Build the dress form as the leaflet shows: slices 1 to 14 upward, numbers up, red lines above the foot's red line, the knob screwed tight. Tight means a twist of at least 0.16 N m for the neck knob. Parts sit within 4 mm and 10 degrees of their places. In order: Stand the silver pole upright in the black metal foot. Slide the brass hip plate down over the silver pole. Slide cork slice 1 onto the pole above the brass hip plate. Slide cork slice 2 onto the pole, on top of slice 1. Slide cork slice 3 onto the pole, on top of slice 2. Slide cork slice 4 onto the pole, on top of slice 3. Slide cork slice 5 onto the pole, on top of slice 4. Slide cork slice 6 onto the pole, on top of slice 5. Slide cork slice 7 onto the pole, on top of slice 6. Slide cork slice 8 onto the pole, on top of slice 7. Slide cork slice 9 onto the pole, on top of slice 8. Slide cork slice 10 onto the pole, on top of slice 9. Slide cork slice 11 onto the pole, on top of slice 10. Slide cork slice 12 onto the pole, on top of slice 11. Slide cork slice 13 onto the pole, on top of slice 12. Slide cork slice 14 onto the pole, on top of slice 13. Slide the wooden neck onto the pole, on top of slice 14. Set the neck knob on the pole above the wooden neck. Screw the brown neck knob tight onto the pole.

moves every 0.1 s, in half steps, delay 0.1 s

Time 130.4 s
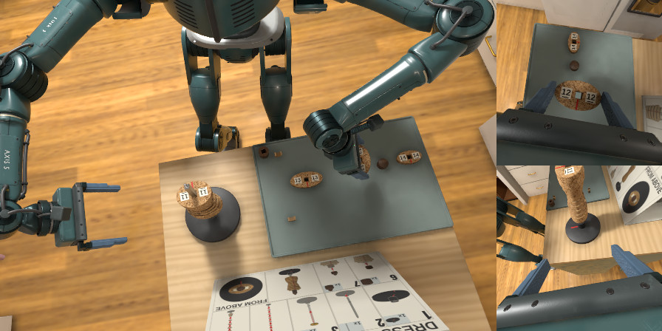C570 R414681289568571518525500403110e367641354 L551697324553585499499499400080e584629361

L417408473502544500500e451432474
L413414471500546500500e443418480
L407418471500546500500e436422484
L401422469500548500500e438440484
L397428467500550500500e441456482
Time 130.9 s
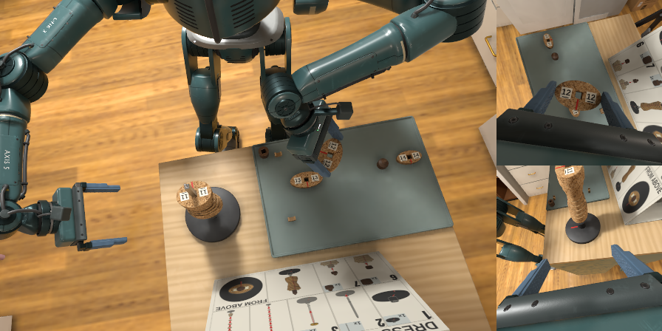C570 R414681289568571518525500403110e367642354 L528672317549584478459500409080e570610355

L395432467500550500500
L389436466500552500500
L387442464500552502500
L383448462498550502500
L381456462498550500500
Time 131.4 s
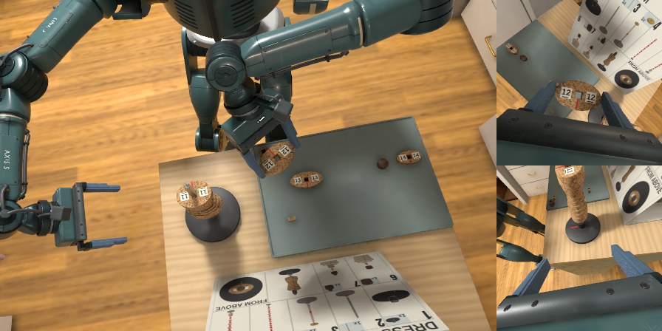C570 R414681289568571518525500403110e367641354 L499654308533584458421500438080e553601350

L379466462500548500500e426490486
L381476464500544502500
L393490467498534502500
L411504471498522500500
L437510478
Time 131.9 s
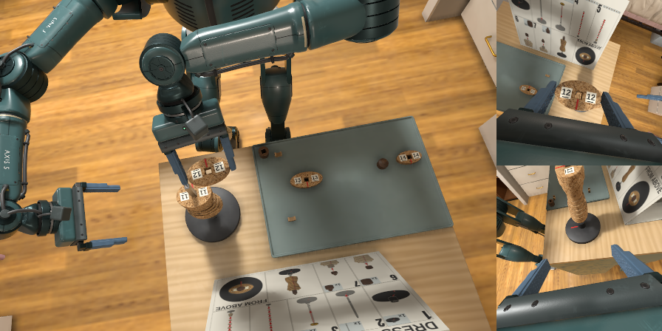C570 R414681289568571518525500403110e367641354 L467645299513584448403499475080e532599346

L458512487500502502500
L480508493
hold
hold
hold
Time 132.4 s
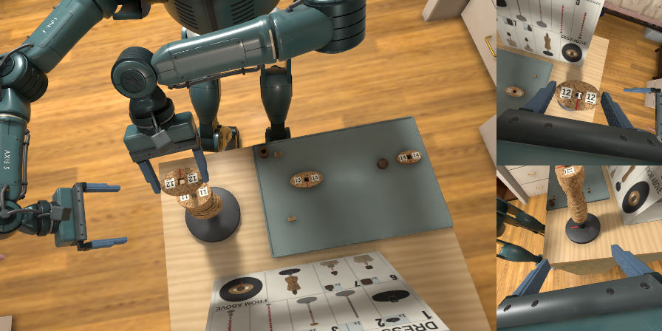C570 R414681289568571518525500403110e367641354 L457647296510584447402499479080e523602345

hold
L500516500
L500534498
L502546498
L502552498
L500558500
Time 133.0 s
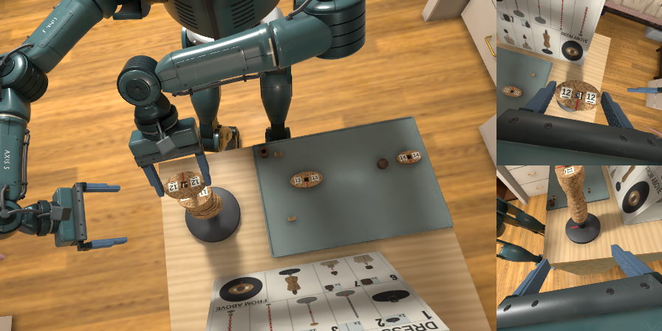C570 R414681289568571518525500403110e367641354 L457653296510584447402499479080e524604343

L500560500
L500550502
L500532500
L500516500
hold
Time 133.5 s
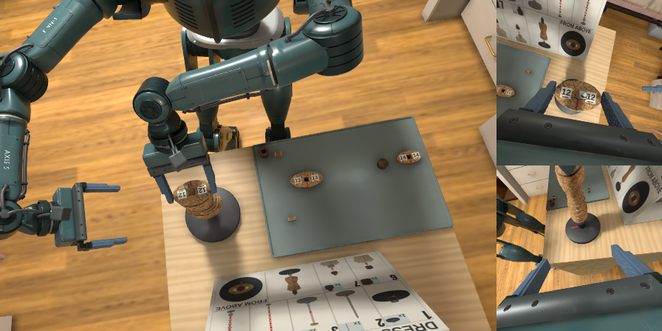C570 R414681289568571518525500403110e367641354 L457667296510584447402499479080e524610341

hold
L500502500
L500502500500500500510
L500502500500500500509
hold
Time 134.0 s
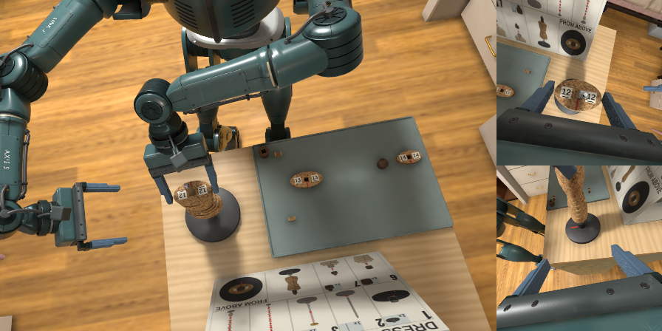C570 R414681289568571518525500403110e367641354 L457667296510584447402499479089e524610341

hold
L502492508
L503478522
L517470543
L540476565
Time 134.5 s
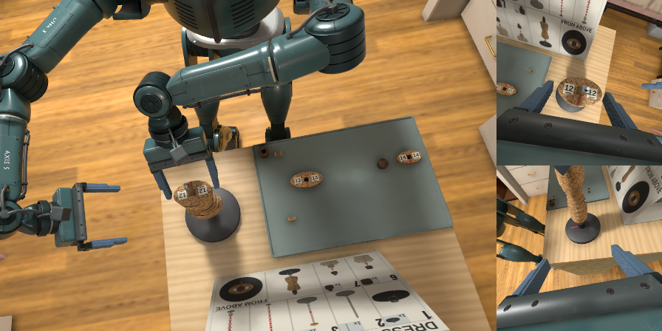C570 R414681289568571518525500403110e367641354 L457664299510584447402499479089e524609341

L566494576500498500500e563470518
L585514581500494498500
L600536575502480498500
L610554564502460500500
L614568550502440500500
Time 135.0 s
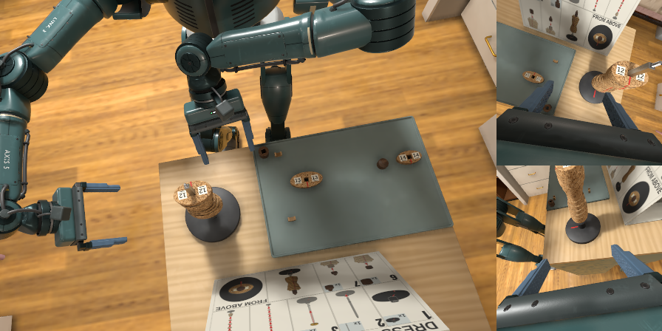C570 R414681289568571518525500403110e367641354 L478667319516584448405499469089e541603345

L613576538502426500500
L607582523502418500500e524534493
L602586509500416498500e522546489
L590586497500414498500e522556487
L580588487500414500500e522560489
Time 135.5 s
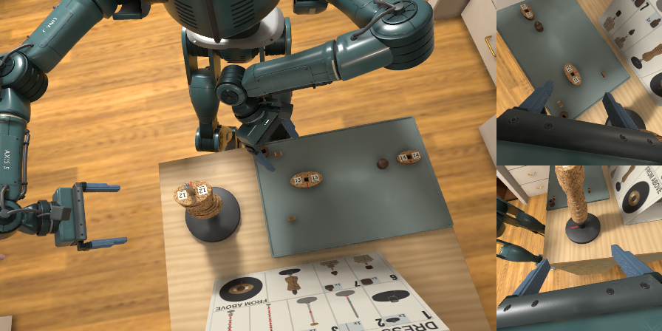C570 R414681289568571518525500403110e367641354 L507689325546584472448499414089e551612344

L567582480500422500500e518558491
L551574478500432500500e508554490
L535562479500448500500
L521548485500466500500
L508530492500482500500
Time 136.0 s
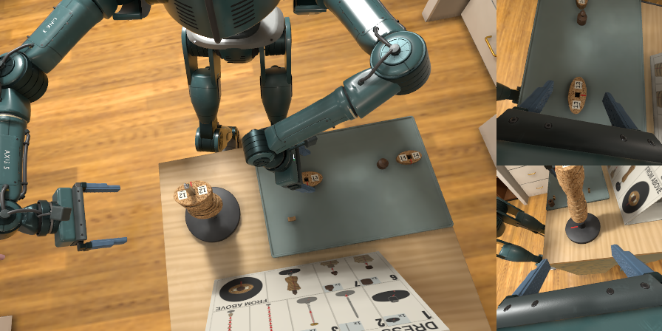C570 R414681289568571518525500403110e367641354 L522709320553584505509500400089e554627341

hold
hold
hold
hold
L500522500500500500465
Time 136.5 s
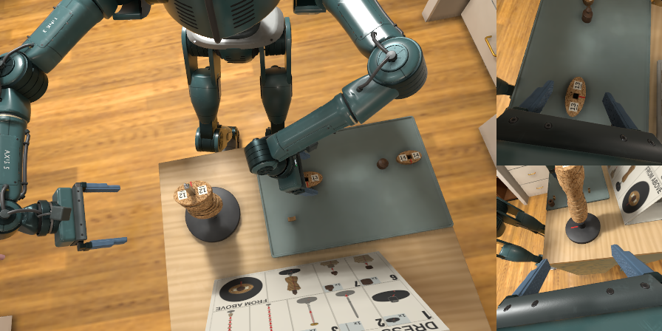C570 R414681289568571518525500403110e367642354 L522711319553584508514500401089e554630341

L498544502
L498550502
L500542500
L500526500
hold
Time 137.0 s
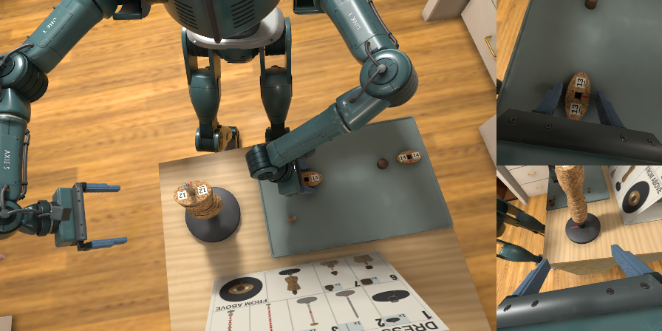C570 R414681289568571518525500403110e367642354 L522721320553584508514501401054e552636339

hold
hold
L500500500500500500483
hold
hold
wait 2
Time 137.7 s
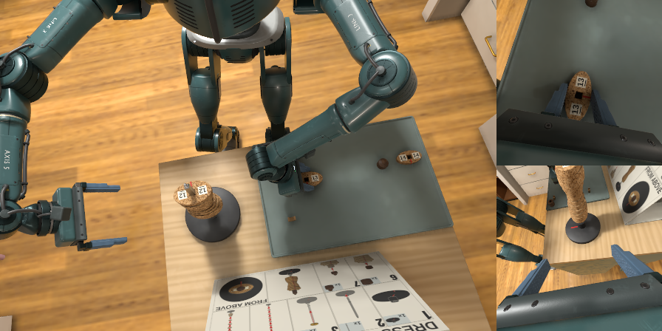C570 R414681289568571518525500403110e367642354 L522722320553584508514500401042e552636339

hold
L500488500500500500493
L498468500500500500504
L494440498500502500500
L488416496500506500500
L480398491500524500500
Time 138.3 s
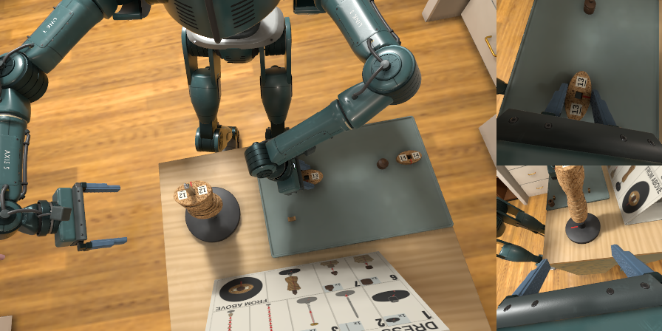C570 R414681289568571518525500403110e367642354 L521715319553584507513500401042e553632340

L470386487500552500500e498426514
L462388485500574500500e499422520
L458400485500582498500
L456414485500584498500
L457422483500584500500
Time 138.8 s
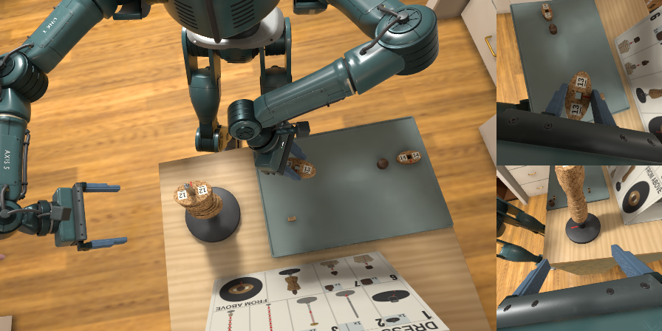C570 R414681289568571518525500403110e367642354 L513686316550584480463499407042e554614344

L455428483502584500500
L453434482500584500500
L451438482500586500500e537480531
L451442482500586500500e537488529
L449444480500586500500e539498525
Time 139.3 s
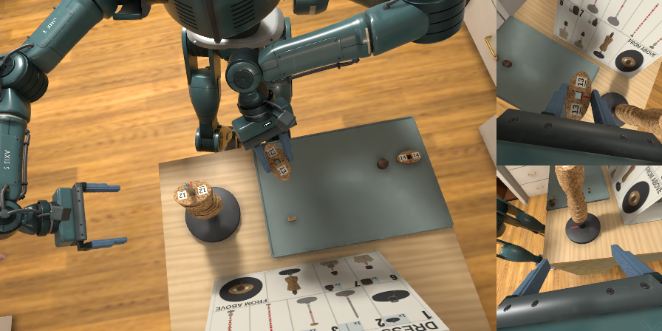C570 R414681289568571518525500403110e367642354 L500667312520584450408499462042e562606352

L449450480500586500500
L447452482500584500500
L445456482500584500500
L441460480500586500500
L437464478500586500500
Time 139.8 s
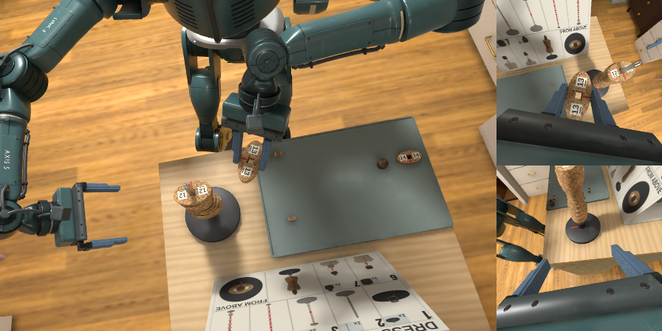C570 R414681289568571518525500403110e367641354 L486653307478584450408499539042e570608356

L433468478498586500500
L427474478498586500500
L423484476498576500500
L421494475498562500500
L431504478500540500500e427510466
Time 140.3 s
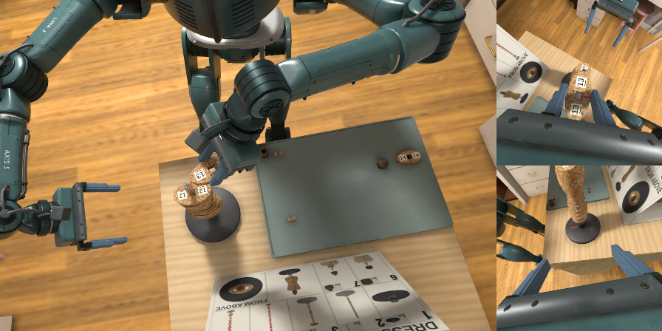C570 R414681289568571518525500403110e367641354 L467644301448583479461499592042e560616346

L449510482500518500500
L470510489498504500500
L488506496
hold
L500500500
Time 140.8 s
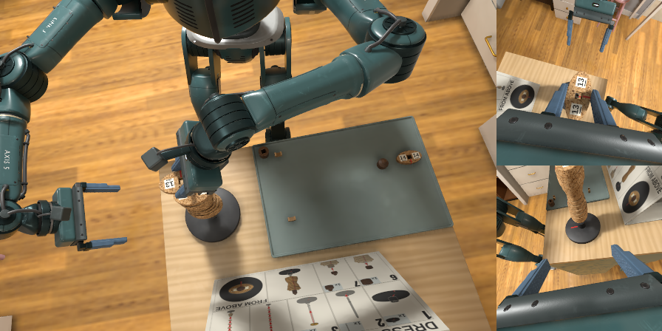C570 R414681289568571518525500403110e367641354 L455646297445583489479500598042e547617341

hold
L500506500
L500520500
L500536500
L500544500
L500548500
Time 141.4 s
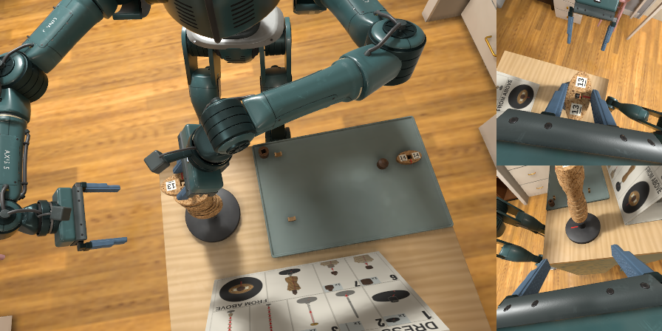C570 R414681289568571518525500403110e367641354 L455650297445583488479500598042e548619341

L500552498
L500546500
L502534500
L502520500
hold
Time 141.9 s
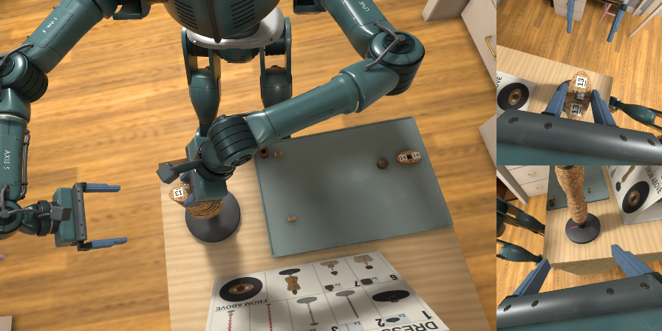C570 R414681289568571518525500403110e367641354 L455662297445583488479500598042e550625340

hold
hold
L500500500500500500510
L498500500500500500509
hold
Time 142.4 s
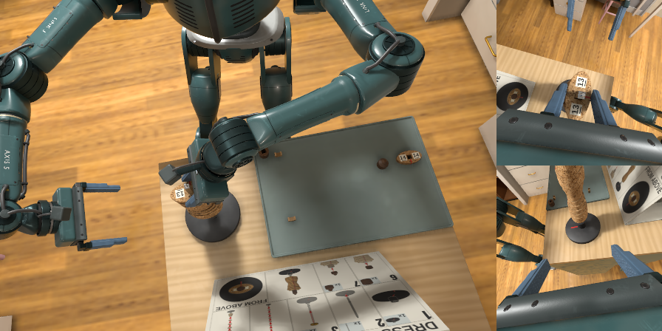C570 R414681289568571518525500403110e367641354 L455663297445583488479500598048e550625340

L500500500
L510494502
L524480505
L546474511500494500500
L573476518500484500500
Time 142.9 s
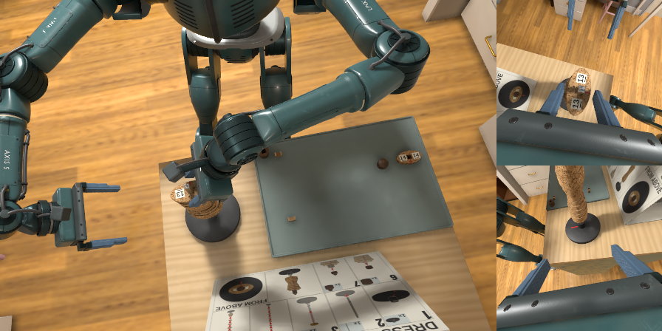C570 R414681289568571518525500403110e367641354 L458661297446583488478500598051e552625341

L597486525500466500500
L615502530500444500500e602480567
L625514532500428500500e601482579
L627522532500422500500e589492581
L625530532502418500500e574504574
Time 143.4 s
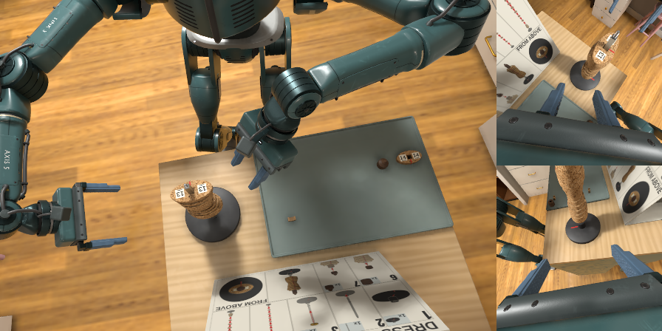C570 R414681289568571518525500403110e367641354 L487660305457583464437500577051e576621355

L625536532502416500500e560510568
L623540532502416500500e548516560
L621542532500416498500e540520551
L619544530500416498500e531522543
L619546530502416498500e523524535
